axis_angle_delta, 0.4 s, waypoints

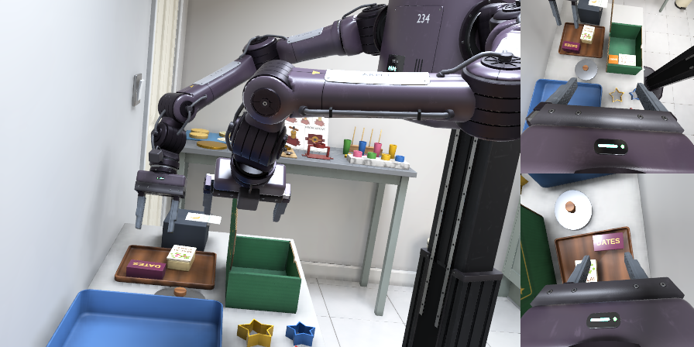R 578 -225 109, 16 40 -90, 93 -38 0, 63. L 493 102 258, -19 -64 -74, -96 29 -1, 110. Base. Camera 816 956 547, -37 -90 -23, -93 35 12

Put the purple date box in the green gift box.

right position: 0.6 0.6 -0.1; rotation: -0.25 -0.12 0.96 0.9
left position: -0.2 -0.1 0.1
base: 0.0 0.0 0.0
